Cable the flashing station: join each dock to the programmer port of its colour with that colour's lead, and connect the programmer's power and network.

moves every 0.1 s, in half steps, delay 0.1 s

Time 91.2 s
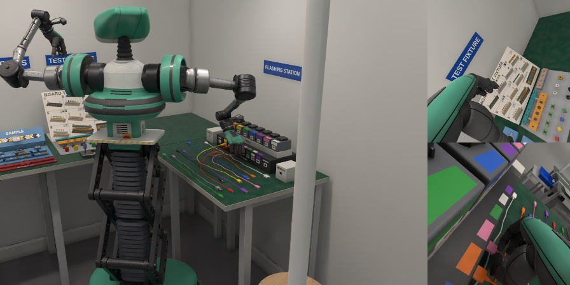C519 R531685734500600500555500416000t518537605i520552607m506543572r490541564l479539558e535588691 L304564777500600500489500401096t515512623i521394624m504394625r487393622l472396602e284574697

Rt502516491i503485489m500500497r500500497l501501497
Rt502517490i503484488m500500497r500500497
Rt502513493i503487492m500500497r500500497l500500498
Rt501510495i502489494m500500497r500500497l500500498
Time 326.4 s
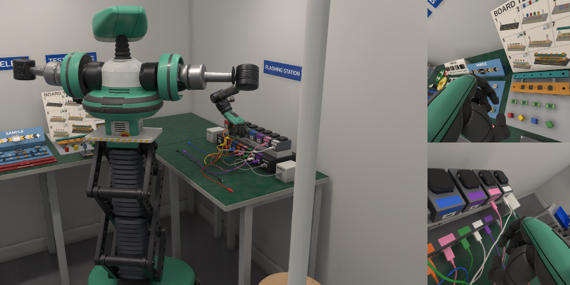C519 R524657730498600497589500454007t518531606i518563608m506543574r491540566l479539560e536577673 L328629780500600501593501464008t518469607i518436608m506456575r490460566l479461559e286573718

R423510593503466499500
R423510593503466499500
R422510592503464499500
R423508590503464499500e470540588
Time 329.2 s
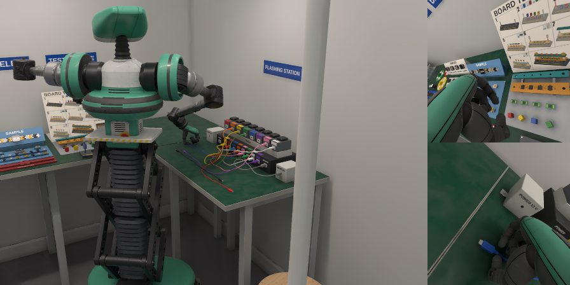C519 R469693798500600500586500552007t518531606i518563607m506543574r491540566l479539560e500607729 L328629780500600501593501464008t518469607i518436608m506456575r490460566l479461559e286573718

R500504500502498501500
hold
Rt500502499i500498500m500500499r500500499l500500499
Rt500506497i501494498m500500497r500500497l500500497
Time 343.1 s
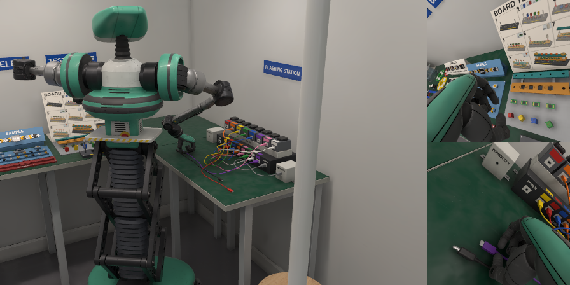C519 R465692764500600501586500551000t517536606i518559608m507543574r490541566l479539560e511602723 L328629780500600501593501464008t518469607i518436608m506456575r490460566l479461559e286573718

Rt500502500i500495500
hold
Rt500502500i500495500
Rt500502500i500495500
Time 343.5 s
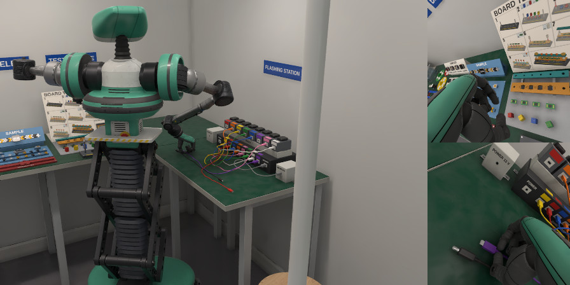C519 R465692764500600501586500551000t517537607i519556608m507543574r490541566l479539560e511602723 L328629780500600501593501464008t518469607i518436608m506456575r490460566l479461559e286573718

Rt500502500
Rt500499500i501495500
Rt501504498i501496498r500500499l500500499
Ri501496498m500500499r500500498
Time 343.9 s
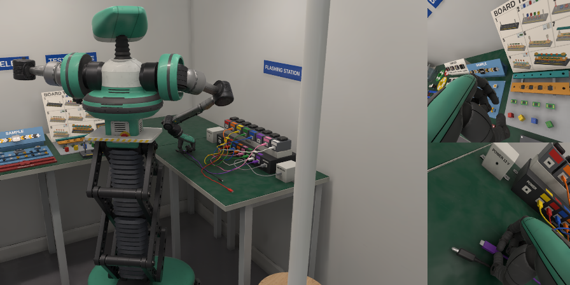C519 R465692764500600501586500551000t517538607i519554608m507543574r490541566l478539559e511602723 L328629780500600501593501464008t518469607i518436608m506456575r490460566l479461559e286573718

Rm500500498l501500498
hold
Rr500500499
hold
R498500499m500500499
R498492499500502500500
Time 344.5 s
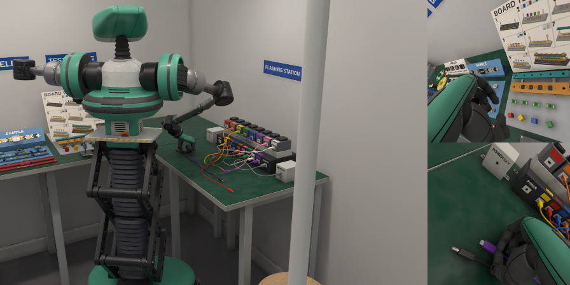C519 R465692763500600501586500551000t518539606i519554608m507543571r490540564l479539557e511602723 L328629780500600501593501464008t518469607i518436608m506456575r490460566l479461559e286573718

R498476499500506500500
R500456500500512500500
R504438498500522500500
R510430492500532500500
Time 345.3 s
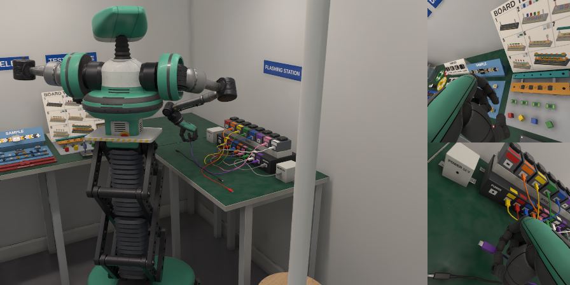C519 R473673758501600502599499517000t518539606i519554608m507543571r490540564l479539557e518596718 L328629780500600501593501464008t518469607i518436608m506456575r490460566l479461559e286573718

R578478453503540499500
R578478453500540500500
R576478452500542500500
R575478453501542498500
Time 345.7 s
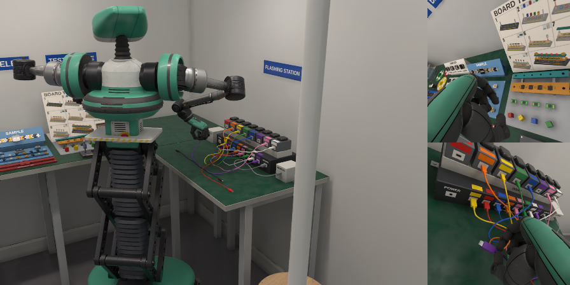C519 R488669749501600503599499488000t518539606i519553608m507543571r490540564l479539557e527591706 L328629780500600501593501464008t518469607i518436608m506456575r490460566l479461559e286573718

R575478453501542498500
R577478454501540498500
R578476453500540500500
R576478452500542500500
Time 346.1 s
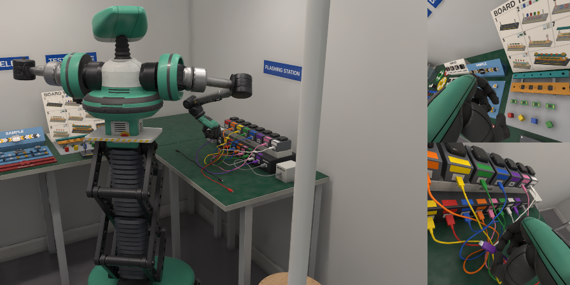C519 R506663738503600503590499457000t518539606i519553608m507543571r490540564l479539557e533586692 L328629780500600501593501464008t518469607i518436608m506456575r490460566l479461559e286573718

R575478453503542499500
R575478453503542499500
R577476454501540498500
R577478454501540498500
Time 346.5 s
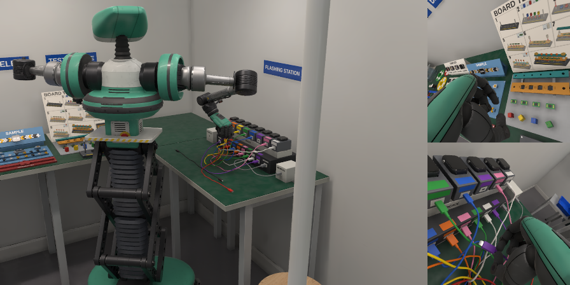C519 R521659728504600504574500433000t518539606i519553608m507543571r490540564l479539557e536580677 L328629780500600501593501464008t518469607i518436608m506456575r490460566l479461559e286573718

R577484454501540498500
R575488458500538500500
R570500469500532500500
R562512485501524498500
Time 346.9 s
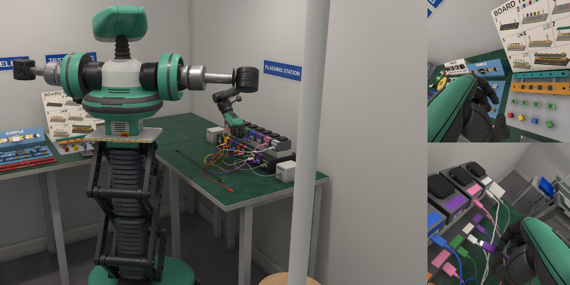C519 R536658721505600504555500417000t518539606i519554608m507543571r490540564l479539557e535575667 L328629780500600501593501464008t518469607i518436608m506456575r490460566l479461559e286573718

R551526502501514498500
R542530513
R529526514
R520518510
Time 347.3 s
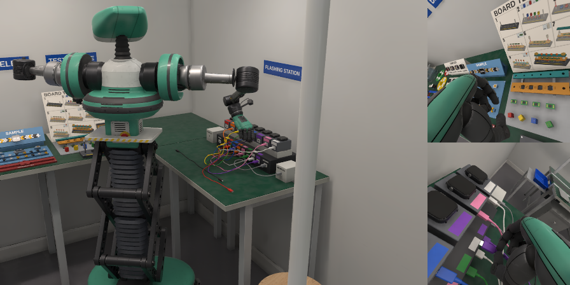C519 R543663722506600504552500414000t518539606i519554608m507543571r490540564l479539557e536576669 L328629780500600501593501464008t518469607i518436608m506456575r490460566l479461559e286573718

R508510505500500500500
hold
hold
hold
R503498502498502499500
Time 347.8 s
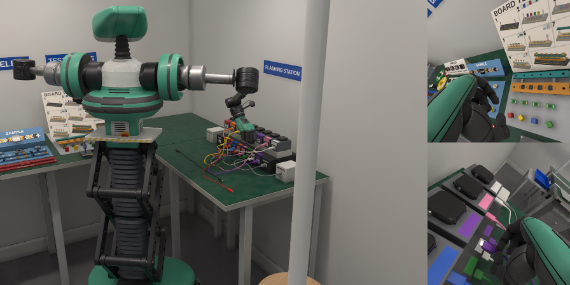C519 R545664723506600504552500414000t518539606i519554608m507543571r490540564l479539557e536577670 L328629780500600501593501464008t518469607i518436608m506456575r490460566l479461559e286573718

R507498504497504498500
R511500509497506498500
R511500509496506500500
R512498508
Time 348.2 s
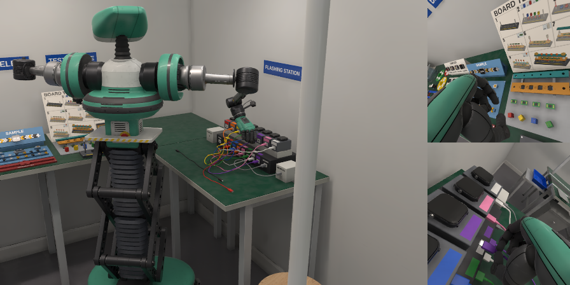C519 R546664724507600501548497413000t518539606i519554608m507543571r490540564l479539557e536578673 L328629780500600501593501464008t518469607i518436608m506456575r490460566l479461559e286573718

R512498508
R510500507
R510500507
R510500507t500504498i500496498
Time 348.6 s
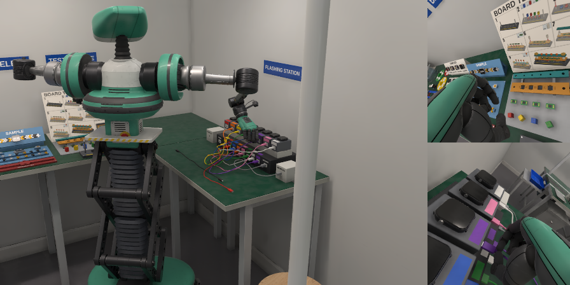C519 R548664725507600500548497412000t517539606i519554608m507543571r490540564l479539557e536578674 L328629780500600501593501464008t518469607i518436608m506456575r490460566l479461559e286573718

R512498508t501505497i501495497r500500499l500500499
R512498508
R512500508501500498500t502506496i501493496m500500499
hold
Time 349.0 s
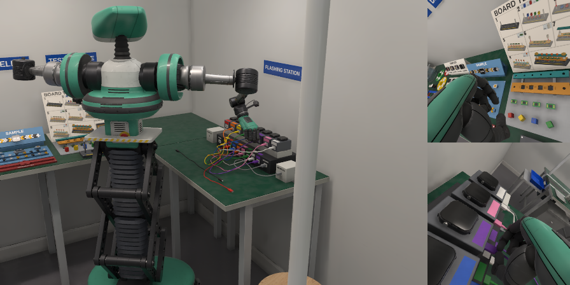C519 R549664726507600500548497412000t516539606i519554608m507543571r490540563l479539557e536578674 L328629780500600501593501464008t518469607i518436608m506456575r490460566l479461559e286573718

Rt502508496r500501499l500501499
Ri502492495m500500499
hold
Rt503509495i502490494m500500499r500500499
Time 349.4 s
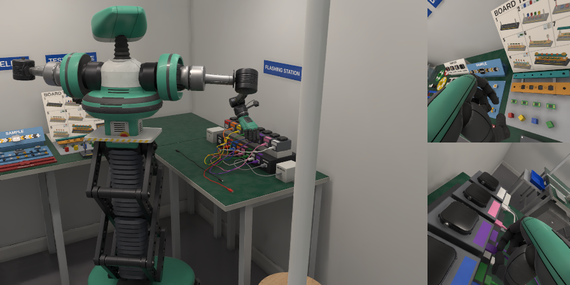C519 R549664726507600500548497412000t516540606i519554608m507543570r490541562l478540556e536578674 L328629780500600501593501464008t518469607i518436608m506456575r490460566l479461559e286573718

R511500509
R513500513t502510494i501489493m500500499r500500499l500500499
R516498515
R516498515t503512493i502488492m500500499r500500499
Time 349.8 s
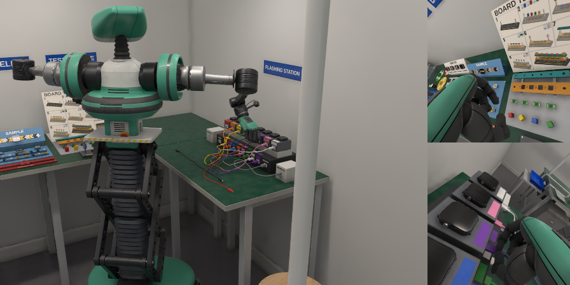C519 R550664726507600500548497412000t516540606i519554608m507543569r490541561l478540555e536579675 L328629780500600501593501464008t518469607i518436608m506456575r490460566l479461559e286573718

R516500513
Rt504513492i503486491m500501499l501500499
R512500510
hold
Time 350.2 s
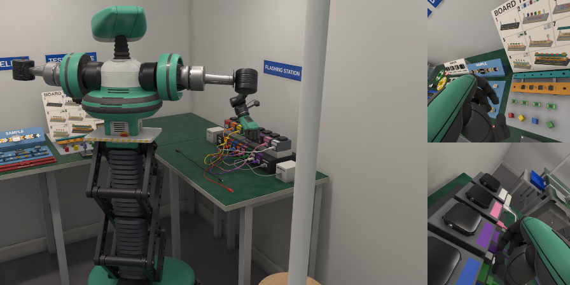C519 R550664727507600500548497412000t516540606i519554609m507544567r490541560l479540554e536579675 L328629780500600501593501464008t518469607i518436608m506456575r490460566l479461559e286573718

Rt504514491i504485490m500500499r500501499
hold
Rt504515490i504484489r500501499
Rt503510493i502489492m499500501r500500501l500500501
R511500509t502500498i500500497m499499505r500498503l500500502
R509500508t502492500i499507499m499500506r500498504l501498503
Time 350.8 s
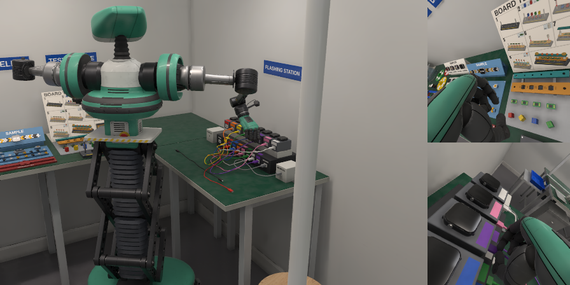C519 R550664726507600500548496412000t517540606i520554609m506544567r490542560l479540554e536579675 L328629780500600501593501464008t518469607i518436608m506456575r490460566l479461559e286573718

R509500508t501491501i498509500m500500506r500500502l501498503
R505500503t501490502i499508500m500500502r500500502l500499503
R503498499t500496501i499506500m500500502r500500502
R496496495i500501500
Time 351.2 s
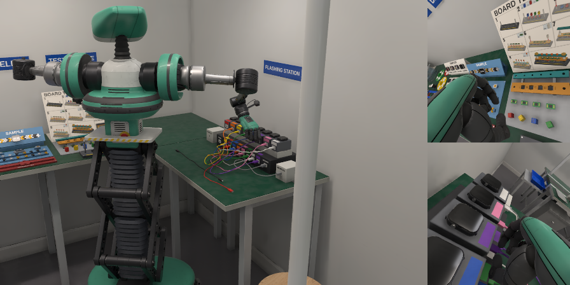C519 R551664727508600501548497412009t518530607i518564608m506544574r490540564l479538559e536579675 L329629780500600501593501464008t518469607i518436608m506456575r490460566l479461559e286573718

R492492495t500501500i500499500r500500502l500501501
R487484491500496500500i500498500
R479478489500492500500
R464474482499486502500
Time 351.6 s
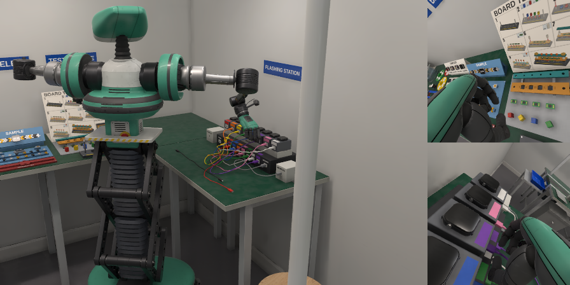C519 R549662726508600501550497413007t518531607i518564608m506544574r490540566l478539559e536577673 L328629780500600501593501464008t518469607i518436608m506456575r490460566l479461559e286573718

R449474479499478502500
R433478485497470501500
R421486497497464501500
R414498516499460502500
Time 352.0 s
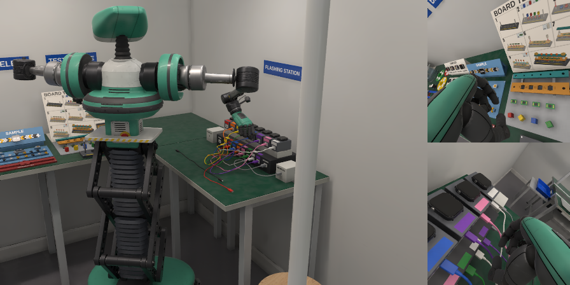C519 R538657723507600501564496423007t518531607i518563608m506544574r490540566l478539560e536576669 L328629780500600501593501464008t518469607i518436608m506456575r490460566l479461559e286573718

R413508532499460502500
R414514542499460502500
R413518546499460502500
R413522546497458501500e493530574
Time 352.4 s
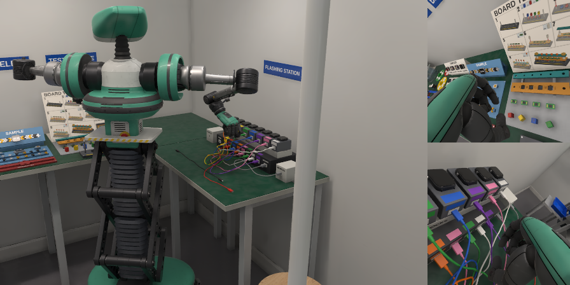C519 R518659731506600502585496447007t518531607i518563608m506544574r490540566l478539560e535581679 L328629780500600501593501464008t518469607i518436608m506456575r490460566l479461559e286573718

R413524546497458501500e487530580
R415522547499460502500e482526579
R414522545498460503500
R414522545499460502500
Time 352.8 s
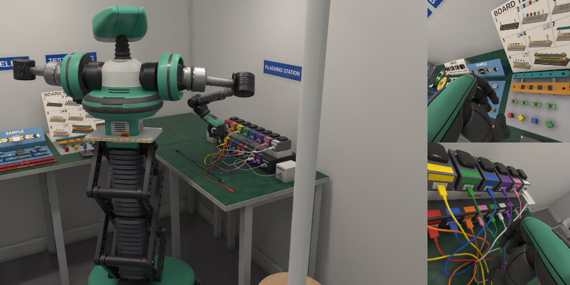C519 R502663739504600502595496470007t518531607i518563608m506544574r490540566l478539560e532587695 L328629780500600501593501464008t518469607i518436608m506456575r490460566l479461559e286573718

R414522545499460502500
R414522545499460502500
R414522545499460502500
R411522545501460503500e452516571
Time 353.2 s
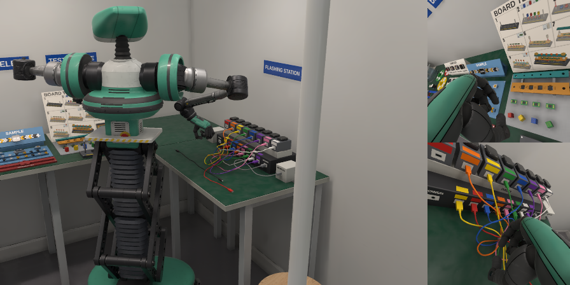C519 R485668749503600501600497498007t518531607i518563608m506544574r490540566l478539560e524593710 L328629780499600501593501464008t518469607i518436608m506456575r490460566l479461559e286573718

R413522546501458503500e448502573
R417524544499458502500
R424526541499460502500
R436532533499460502500
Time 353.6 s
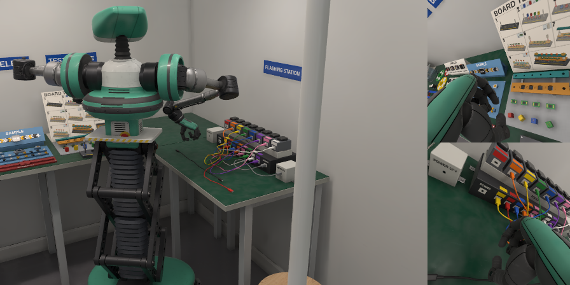C519 R467673758502600501596498527007t518531607i518563608m506544574r490540566l479539560e513595724 L328629780500600501593501464008t518469607i518436608m506456575r490460566l479461559e286573718

R452538526499460502500
R470542517499464502500
R486542507499470502500
R496534502501478503500
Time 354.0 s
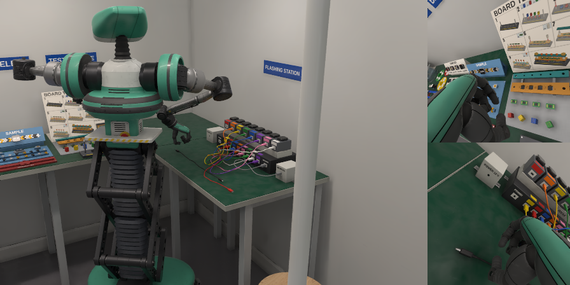C519 R458681763501600500586499551007t518531607i518563608m506544574r490540566l479539560e509597727 L328629780500600501593501464008t518469607i518436608m506456575r490460566l479461559e286573718

R500522500501486503500
R501510498500492500500
hold
hold
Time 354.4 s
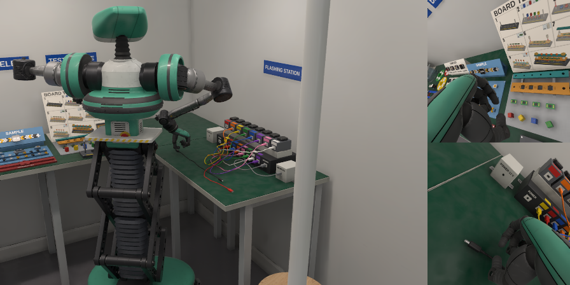C519 R458685763500600500581500559007t518531607i518563608m506544574r490540566l479539560e509598726 L328629780500600501593501464008t518469607i518436608m506456575r490460566l479461559e286573718

hold
R496508507
R490520512501502503500
R487530516
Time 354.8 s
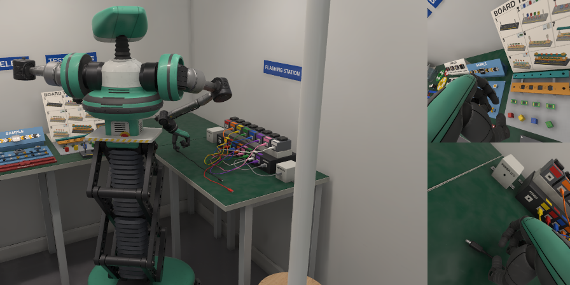C519 R457687764500600500581500559007t518531607i518563608m506544574r490540566l479539560e508599727 L328629780500600501593501464008t518469607i518436608m506456575r490460566l479461559e286573718

R489532514
R493528510
R495520504
hold
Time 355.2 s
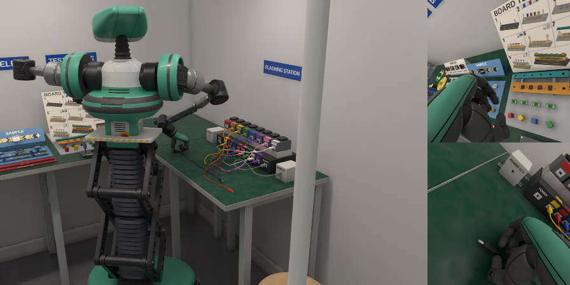C519 R456693766500600500581500558007t517531606i518563607m506544574r490540566l479539560e505602728 L328629780500600501593501464008t518469607i518436608m506456575r490460566l479461559e286573718

hold
Rt500502499i500497499m500500499r500500499l500500499
Rt501505498i501495498m500500497r500500497l500500497
Rt501508496i502491496l501500497
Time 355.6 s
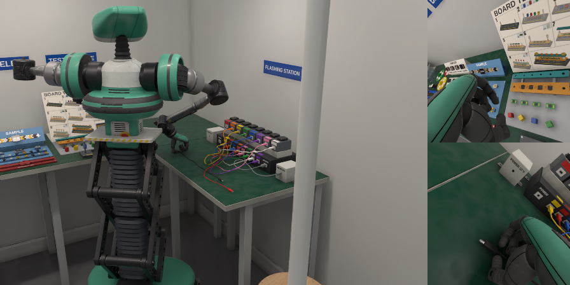C519 R456693766499600501581500558004t518533605i518562606m506544573r490540565l478539558e505602728 L328629780500600501593501464008t518469607i518436608m506456575r490460566l479461559e286573718

Rt502515493i503486493m500500497r500500497
Rt502519489i503483490m500500497r500500497l501501498
Rt502515492i502487493m500500497l500500498
Rt501511495i501489496m500500497r500500497l500500498
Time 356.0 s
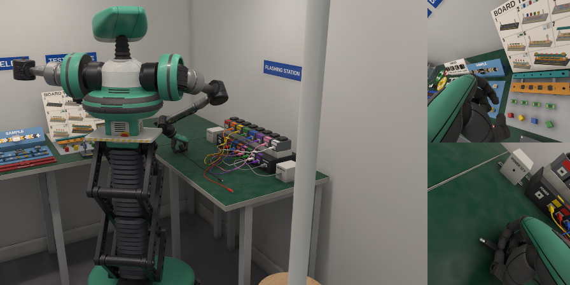C519 R455693766499600500581500558000t518541603i520556604m506544569r490540561l479540555e505602728 L328629780500600501593501464008t518469607i518436608m506456575r490460566l479461559e286573718

Rt501507497i501492497m500500497r500500497l500500498
Rt501505498i501493498m500500497l500501498
R501502498t501503499i501496499m500500497r499501498l500501498
R501498498t500500501i500498500m500501500r499502500l500501500
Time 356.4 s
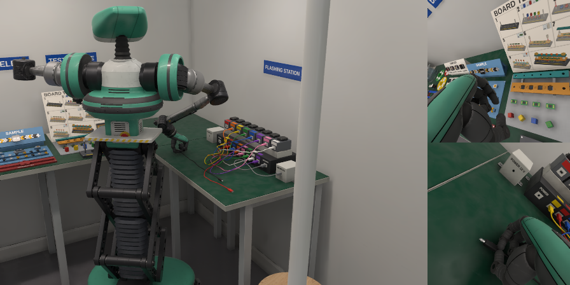C519 R456693766499600501581500558000t518540604i519555606m506544565r490541558l479541552e505602728 L328629780500600501593501464008t518469607i518436608m506456575r490460566l479461559e286573718

R501492498500502500500t500501500m500500502r500501502l500500502
R500480500500506500500m500500504r500500503l500499503
R500468500501514498500i500497499r500500503
R500460500501524498500m500500502
